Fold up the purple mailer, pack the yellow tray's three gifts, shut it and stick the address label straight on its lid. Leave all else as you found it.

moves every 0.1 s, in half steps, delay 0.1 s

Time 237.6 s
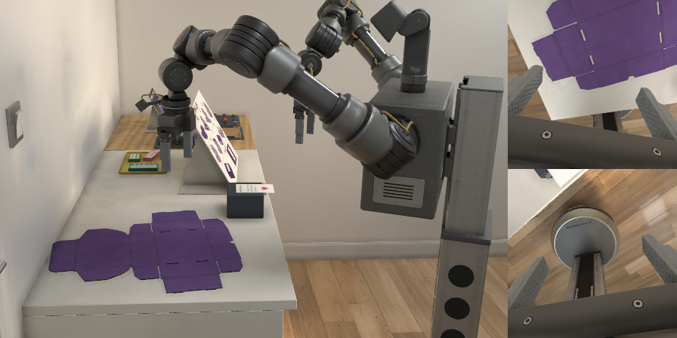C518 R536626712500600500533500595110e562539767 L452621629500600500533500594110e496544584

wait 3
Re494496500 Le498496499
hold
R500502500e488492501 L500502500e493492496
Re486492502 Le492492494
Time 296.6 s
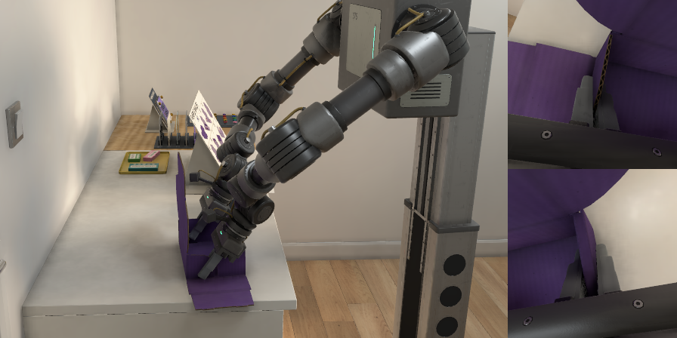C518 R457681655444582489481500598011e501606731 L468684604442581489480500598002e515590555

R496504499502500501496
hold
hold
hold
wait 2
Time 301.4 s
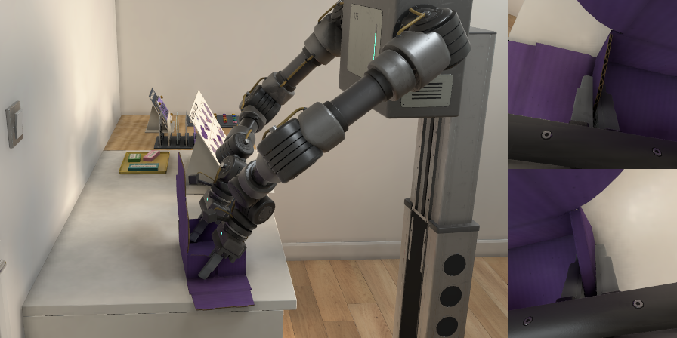C518 R457682655445583489481500598009e502606730 L468684604442581488480500598002e515590555

R496540499498500516500
R498540499498500514500
L511532499
R500542500
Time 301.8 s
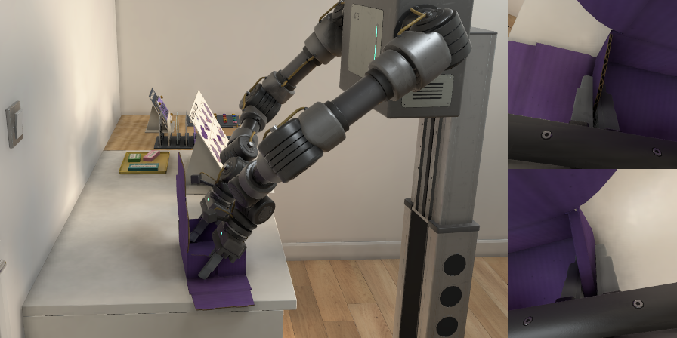C518 R457682655442580487483503598010e501606731 L468684604442581488480500598002e515590555

hold
hold
R500542500506496510508
hold
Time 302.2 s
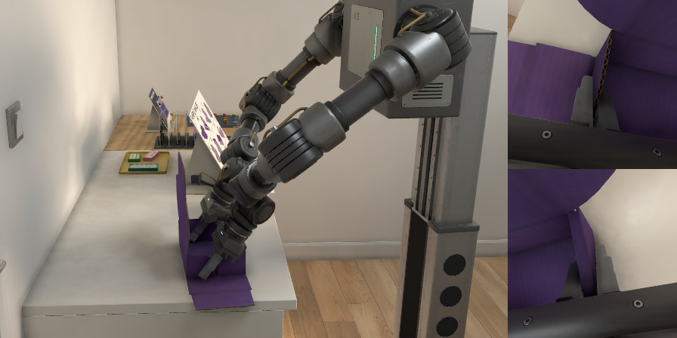C518 R457682655441580487482503598009e501606730 L468684604442581488480500598002e515590555

hold
hold
R500544500
R500546500
R500550500
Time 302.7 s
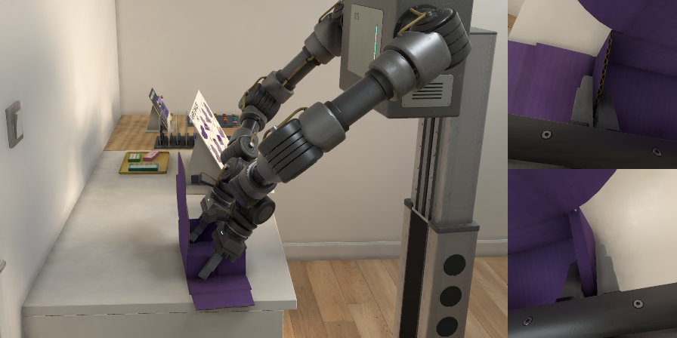C518 R456682655441580487482503598010e501606730 L468684604442581488480500598002e515590555

R502554501
R502556501
hold
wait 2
R501536502511496499500
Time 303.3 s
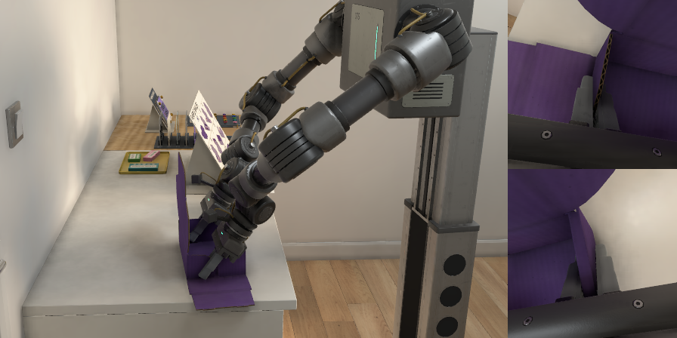C518 R456682655441579487482503598010e501606730 L468684604442581488480500598002e515591555

R503518503516496494500
R499504504513500497500 L509532498
R495494503512502503500
R495492503
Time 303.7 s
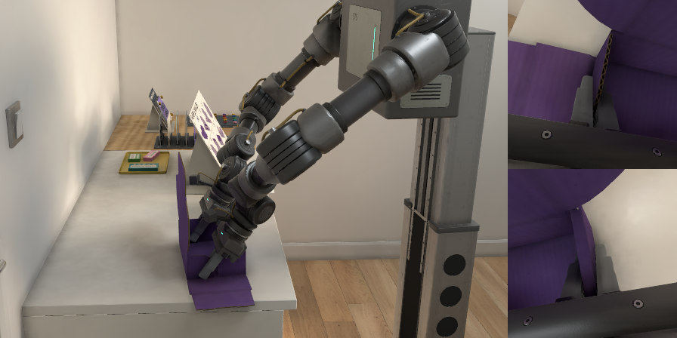C518 R457682655445583491480497598010e502608729 L468684604442581489480499598002e516590554

hold
R493502502
hold
hold
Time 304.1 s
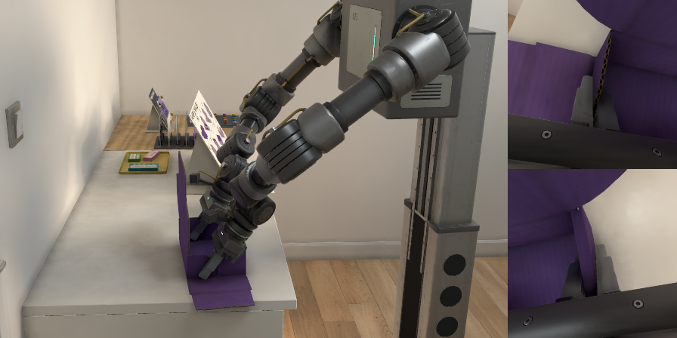C518 R457681655445583492480496598010e502608729 L468684604442581490480498598002e516590554

R493510502505502505500
R493518502504502507500
R491524502e485490486
R493530502
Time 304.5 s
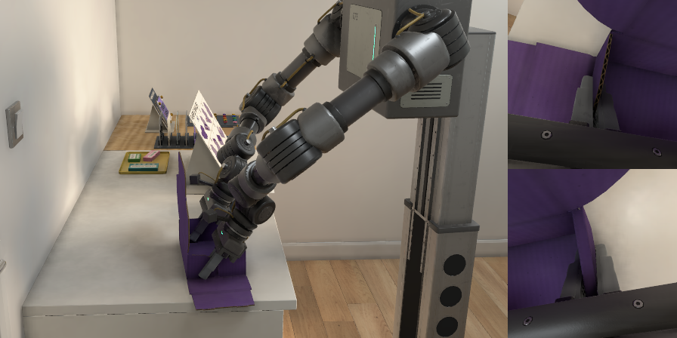C518 R457682655444582491479496598010e502607729 L468684604442581488480500598002e516590555

R493538502
R493546504
R493548502 L509532498
R493548502
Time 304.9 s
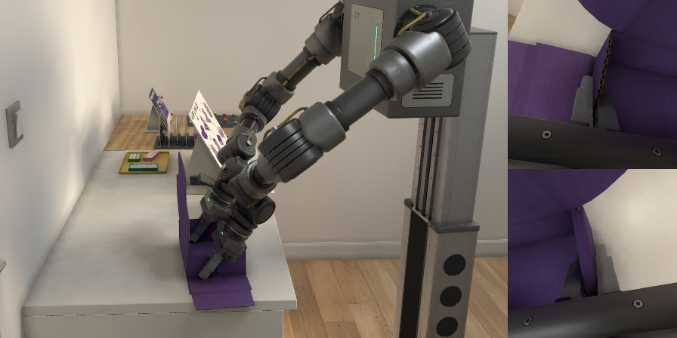C518 R457683655444582491480497598010e501607729 L468684604442581488480500598002e515590555

R493548502
hold
hold
R493548502506502508510
R491546502506502508503
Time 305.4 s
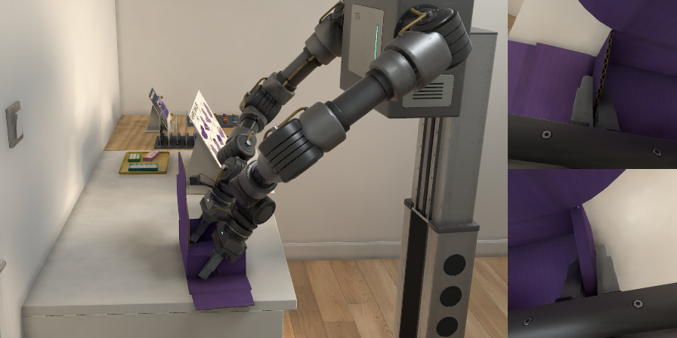C518 R457683655444583491480497598010e502607729 L468684604442581488480500598002e515591555

R493546502
R491546502
hold
L509532498
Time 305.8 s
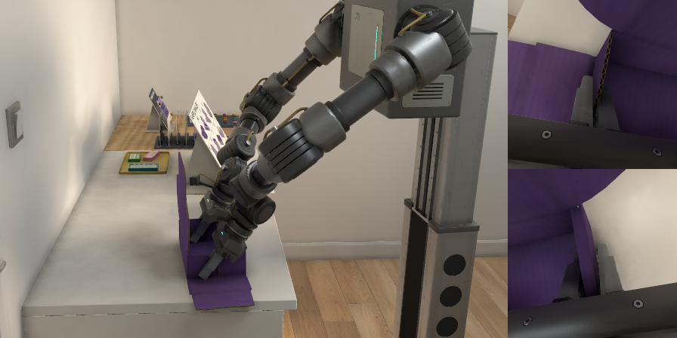C518 R457683655445583491480497598014e502607728 L468684604442581489480500598002e516591555

hold
R491550502
R493552502
R493556502
R493556502506502508500
hold
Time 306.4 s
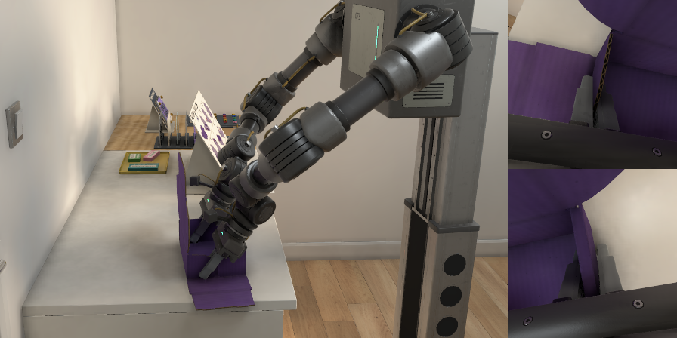C518 R457683655445583491480497598013e502607729 L468684604442581488480500598002e515591555

hold
hold
R495532503505502503500
R496508501504502499500
R496498499503502497500
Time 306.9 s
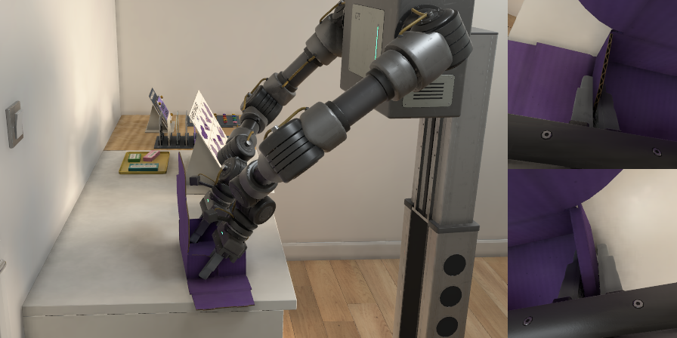C518 R458683656447584492480497598014e503609729 L469684604442581488480500598002e516591555

R493490496499504496500
R493492496499502498500
hold
hold
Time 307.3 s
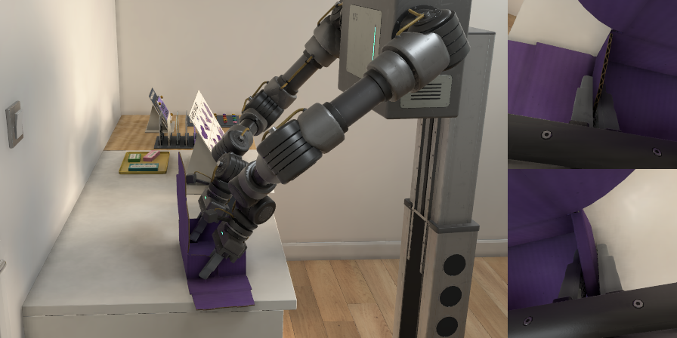C518 R458682655450586492481498598013e504610728 L469684604442581489480499598002e516591555

hold
hold
hold
R496504501
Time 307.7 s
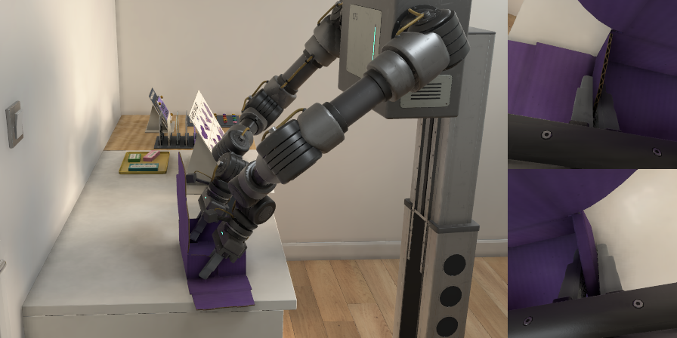C518 R457681655449586492481498598013e504609729 L469684604442581489480499598002e516591555

hold
R494504500
hold
hold
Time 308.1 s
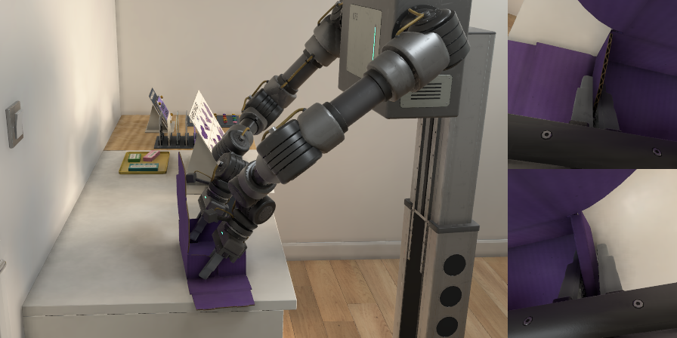C518 R457682656449586492481498598013e504609729 L469684604442581488480500598002e516591555

R496504499500500500495
hold
hold
hold
hold
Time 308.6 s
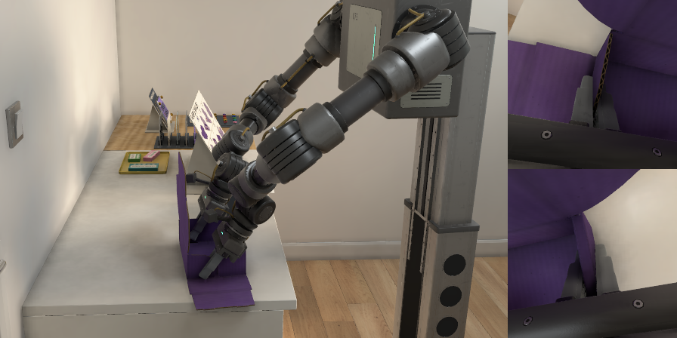C518 R457681655449586491480499598009e504609729 L469684604442581489480499598002e516591555

hold
hold
hold
R496504501502502501505
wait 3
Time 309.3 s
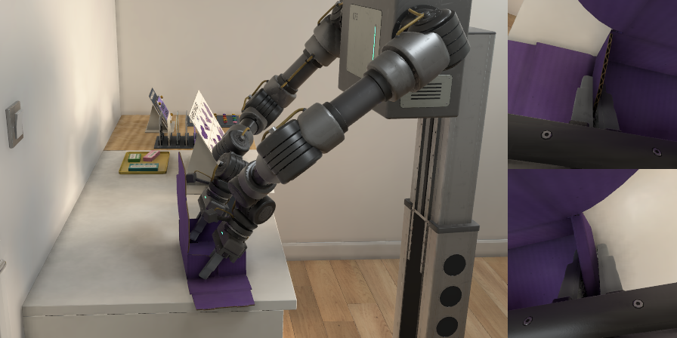C518 R457682656449586492481498598014e504609729 L469684604442581488480500598002e516591555

R492504498501500502500
R484502498502500507500
R480504499502500509500
R484510498
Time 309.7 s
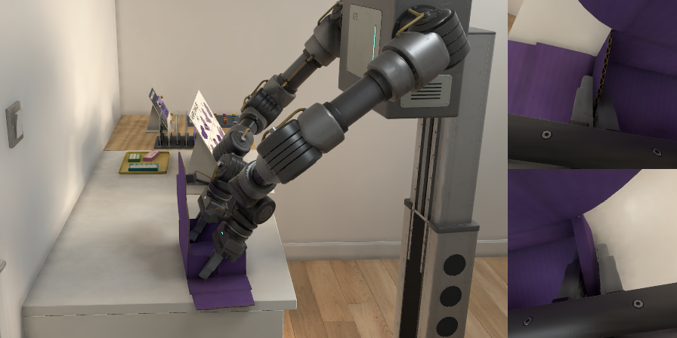C518 R455682655446584492481497598014e503608728 L469684604442581488480500598002e516591555

R492514500
R496512499
R496512499
Re492494498
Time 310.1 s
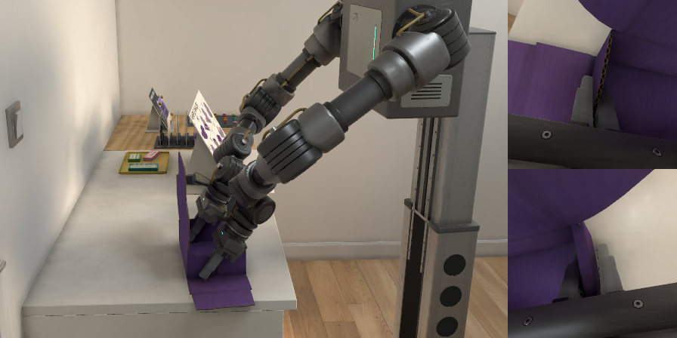C518 R455682655445583492481497598014e502608728 L469684604442581488480500598002e516591555

hold
hold
R496510499
R496514499
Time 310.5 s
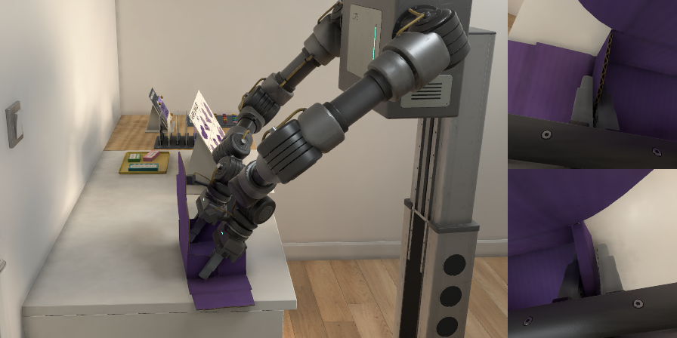C518 R455682655446583492481497598014e501607728 L469684604442581488480500598002e516591555

R496522499
R496530499
R496538501
R496542501501500502500
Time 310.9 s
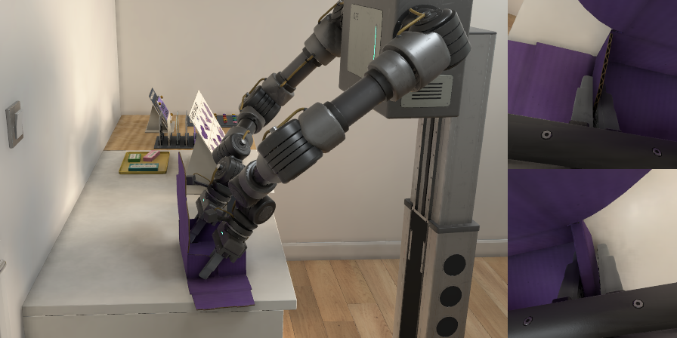C518 R455683655446584492481498598014e502607727 L469684604442581488480500598002e516591555

R496546501
R494548500
R494546500
hold
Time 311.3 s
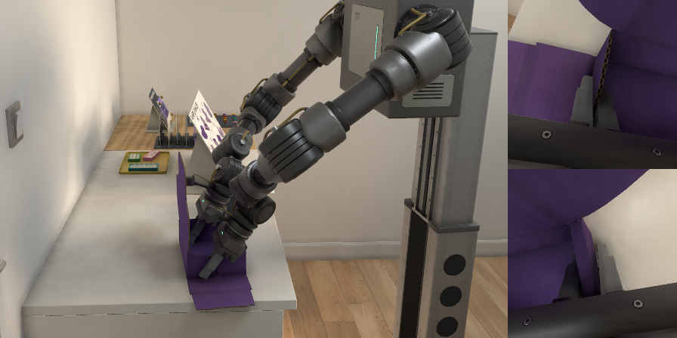C518 R455684655448585491481498598014e502608727 L469684604442581488480500598002e515591555

hold
R489542503507500514500
R487542503509498521500
R489548503507498519500
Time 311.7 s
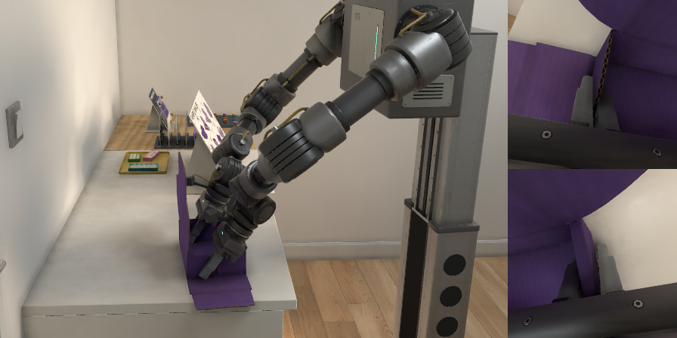C518 R455683655445583492481497598014e502607727 L469684604442581488480500598002e515591555

R491556502
R493564502506500510500
R493568502
R488510497501500498500 L490508497501500498500
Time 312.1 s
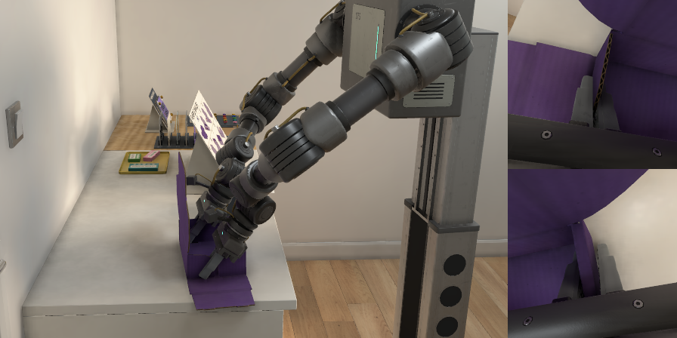C518 R454683655442581491481497598014e501607728 L469684604442581488480500598002e515591555

hold
hold
hold
R496510501 L498508499
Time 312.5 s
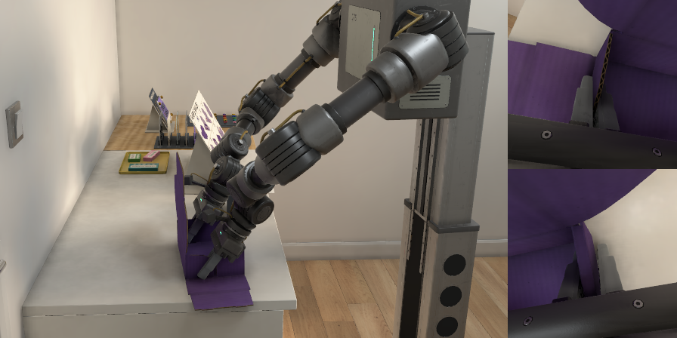C518 R453683655445583491480498598014e502608728 L468684604442581488480500598002e516591555

L498512499
R498516501503502505500 L498516499
R497518503505502505500 L496520499
R497520503505500503500
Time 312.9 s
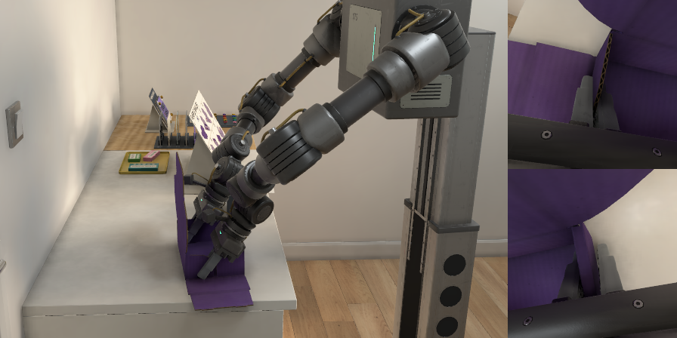C518 R453682655444583492481497598015e502607728 L468684604442581488480500598002e516591555

R497522503
hold
R497522503
hold
R498522501 L498520499
hold
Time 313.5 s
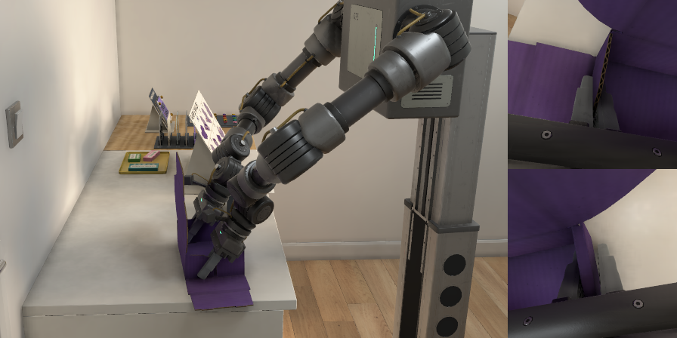C518 R453683655445583492480496598014e502607727 L468684604442581488480500598002e516591555

hold
R498514501
R499508502503502505500
R506504500498502508500 L496520499501500496500
R513500497494500509500 L496520499502500494500
R515504498494500507500
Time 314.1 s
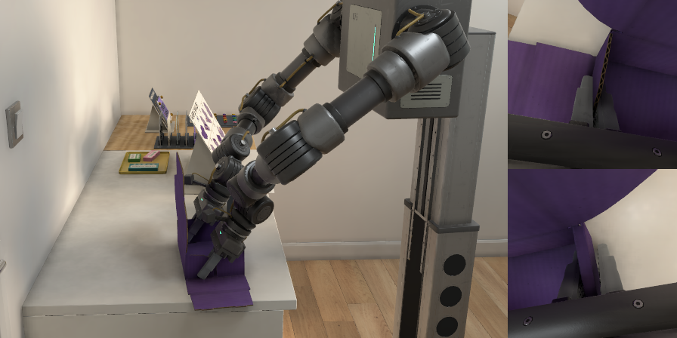C518 R453682655443582491481497598014e502607729 L468684604442581488480500598002e516591555

hold
hold
hold
hold
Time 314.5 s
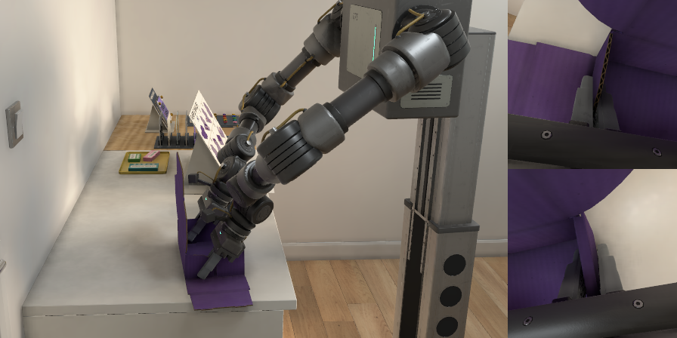C518 R455682655442581490481499598014e502607730 L468684604443581488480500598002e516591555

R498504499 L497522497503500490500
R498502499 L499522498504500486500
R498502499
hold
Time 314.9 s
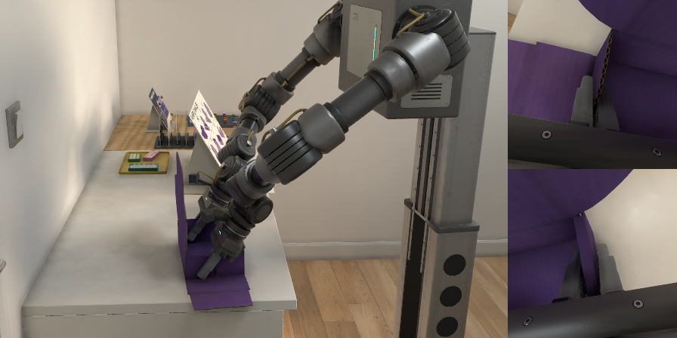C518 R455681655442581490481499598014e502607730 L468684604444582489480500598002e516591555

hold
R526506505
R555508511e505498520
R573510515
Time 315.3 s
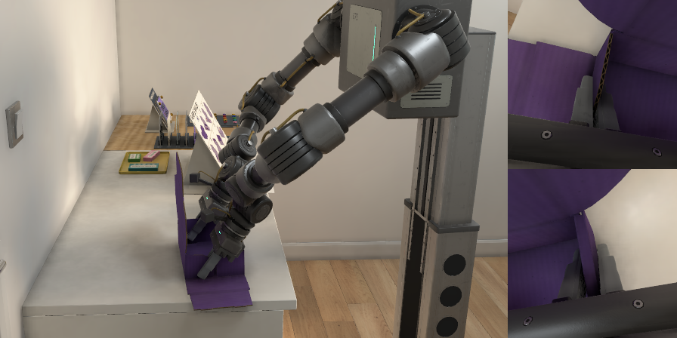C518 R461681656441580490481499598014e502607732 L468684604444582489480499598003e516591555

R569512514
R551512512
R529512508
R506504502
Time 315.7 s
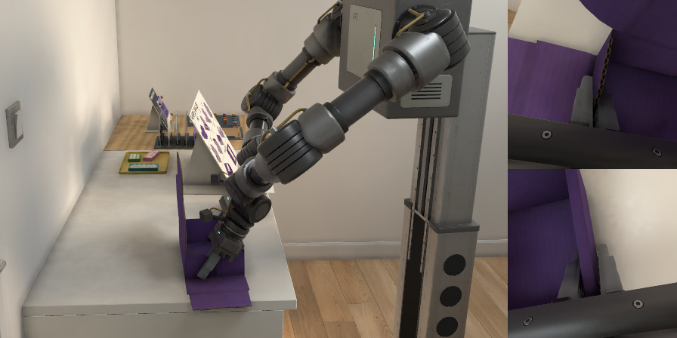C518 R471682658441580490481499598014e503607735 L468684604445583489481500598003e516591555

hold
hold
hold
R471496494499498502500 L497520497501498498500
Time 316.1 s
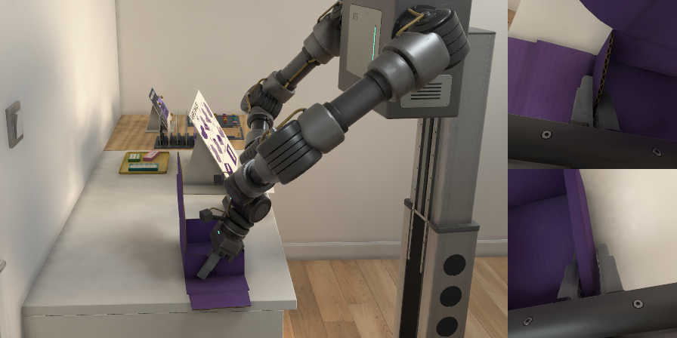C518 R472682658441580490481499598014e503607735 L468684604445583490481499598002e516591555

R443490489499500504500 L499520498500498500500
R420490483499502504500e485492477 L499520498499498502500
R422496483501504504500 L499520498
R443502489
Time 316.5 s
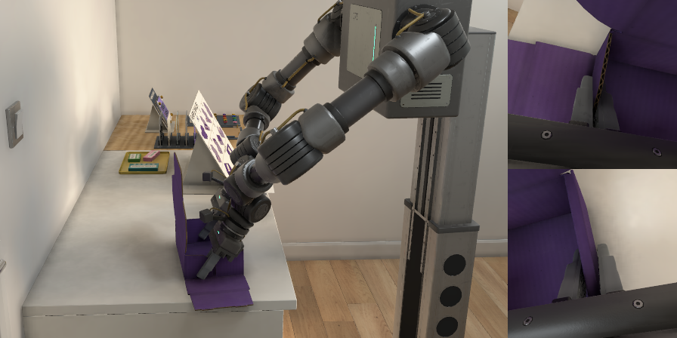C518 R458681655439579491483498598014e501606731 L467684604445583488479500598002e516591555

R476502496
hold
hold
R496504499500494500500
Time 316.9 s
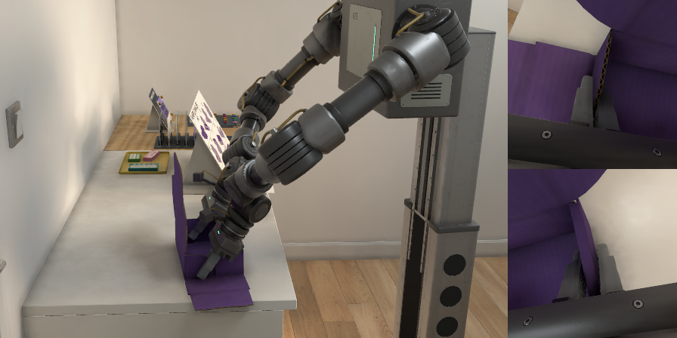C518 R457681655439579491483498598014e501606730 L467684604445583488479500598002e516591555

R496508499500490500500
R496514499500492500500
R496522501502496501500
R495530503504498501500
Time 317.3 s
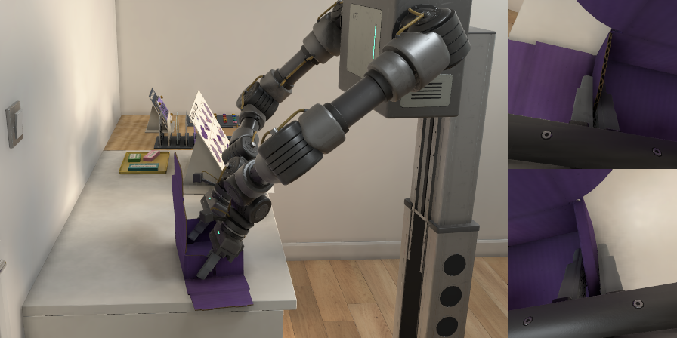C518 R457681655439579488478498598014e500605730 L467684604445582488479500598002e516591555

R495540505
R494550507506500502500
R494556507507500504500
R492556508
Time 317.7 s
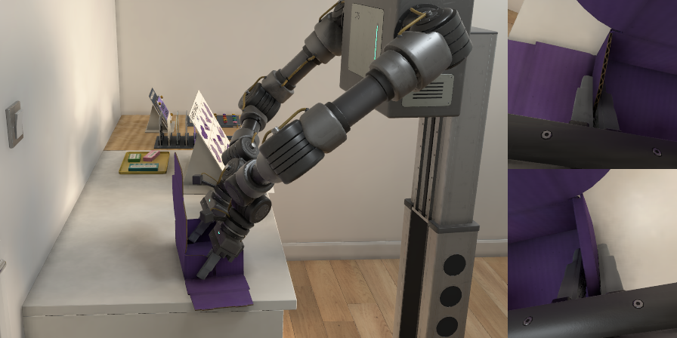C518 R457682655440579489478497597015e501606729 L467684604444582488479500598002e516591556

R492556508507500506500
R490508499500500500500 L490508499501500498500
hold
hold
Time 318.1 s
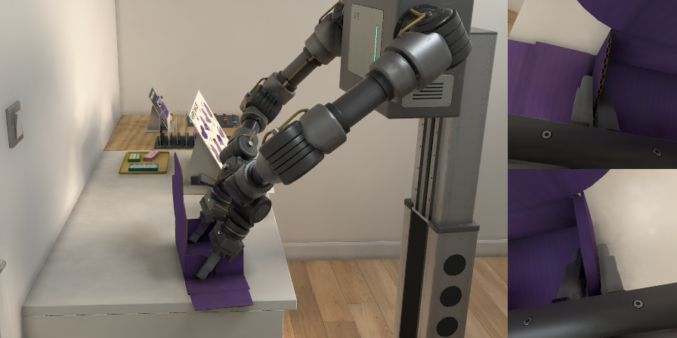C518 R457682655444582489477497597014e503607730 L467684604444582488478500598002e516591555

hold
hold
R496504499
R496498499
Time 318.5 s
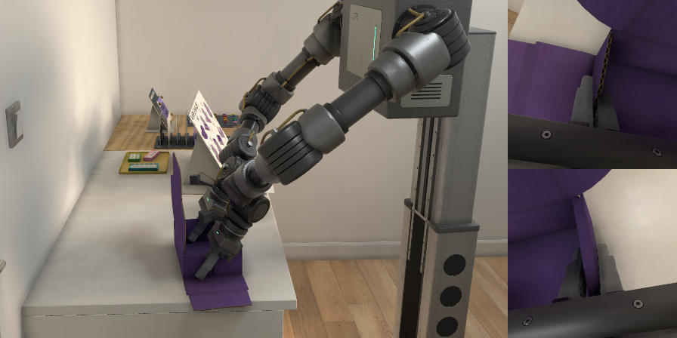C518 R456682655442581489477497597014e502607730 L466684604445582488478500598002e516591555

R494496500498500506500
R493496502498502508500
L498508499
R495502503
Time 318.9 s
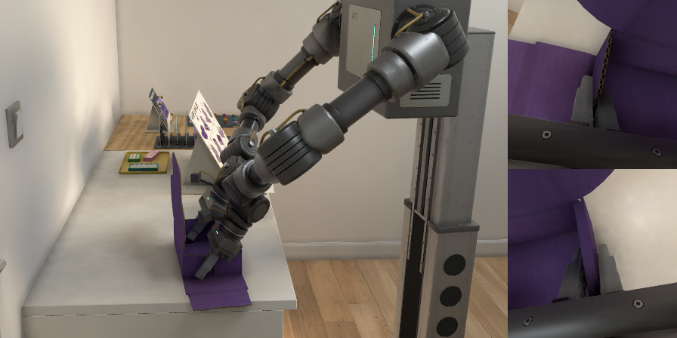C518 R456681655440579489478497598014e501606731 L466684604444582488478500598002e516591555

hold
hold
hold
L500512500
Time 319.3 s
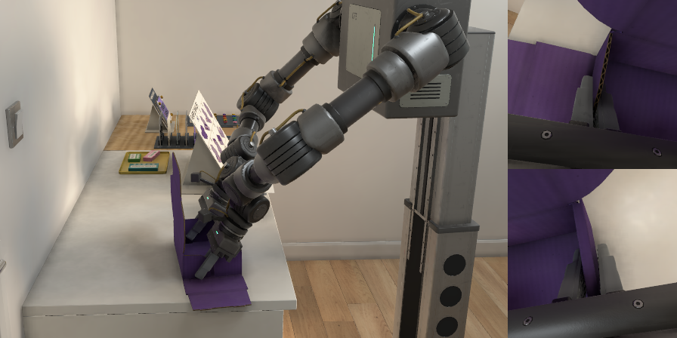C518 R455681655439579489478497598014e501606731 L466684604444582488478500598002e516591555

R499506502499500498500 L501516498
L501518498
R498510501
R498520501502498501500
R496530501504498501500e495498486
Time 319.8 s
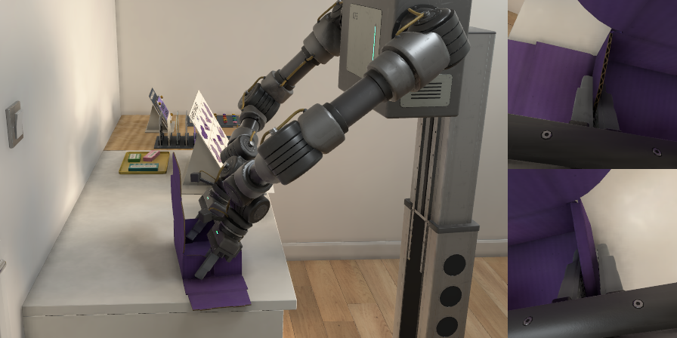C518 R456681655440579489478498598014e501606731 L466684604444582488478500598002e516591556

R495540503e495500480
R495548503505500503500
R495546505
hold
